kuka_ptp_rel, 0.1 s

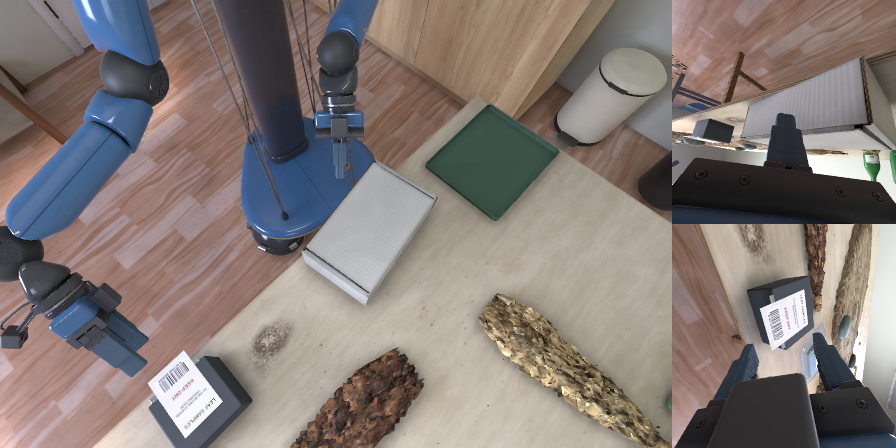R joints 53 13 82 44 -75 -159, 501 -531 860, 73 15 -67, 65 13 74, 68. L joints -49 -16 107 -16 -50 22, 377 -58 813, 58 -36 -73, 54 84 1, 0. Torso joints 702. Base. Camera 700 -264 1440, -33 19 -92, 54 84 -2

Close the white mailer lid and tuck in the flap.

R: PTP_REL {A1 0.01, A2 -0.03, A3 0.07, A4 0.00, A5 -0.02, A6 0.02}
L: PTP_REL {A1 0.21, A2 1.07, A3 -3.12, A4 -1.04, A5 1.94, A6 1.76}
L: GRIP(0.5)
